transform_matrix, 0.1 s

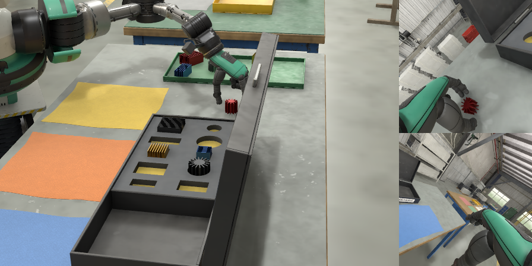R 498 -250 316, 43 0 -90, 90 0 43, 96, tips 15 -12 123, 21 106 124, 4 106 125, -13 107 122, -28 104 102. L 413 581 30, 0 0 -100, -71 -70 0, 54, tips 14 -12 125, 23 -81 126, 7 -81 125, -10 -40 66, -21 -39 60. Base. Camera 1809 -104 719, -82 35 -45, 39 92 -1
right matrix: 0.002 0.904 0.428 0.498 1.000 -0.004 0.003 -0.250 0.004 0.428 -0.904 0.316; gripper: 0.096; thumb: 0.015 -0.012 0.123; index: 0.021 0.106 0.124; middle: 0.004 0.106 0.125; ring: -0.013 0.107 0.122; little: -0.028 0.104 0.102
left matrix: 0.702 -0.712 -0.005 0.413 -0.712 -0.702 0.003 0.581 -0.005 0.001 -1.000 0.030; gripper: 0.054; thumb: 0.014 -0.012 0.125; index: 0.023 -0.081 0.126; middle: 0.007 -0.081 0.125; ring: -0.010 -0.040 0.066; little: -0.021 -0.039 0.060
base: 0.000 0.000 0.000

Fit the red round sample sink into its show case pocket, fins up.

left matrix: 0.701 -0.713 -0.005 0.413 -0.713 -0.701 0.002 0.581 -0.005 0.002 -1.000 0.026; thumb: 0.015 -0.012 0.125
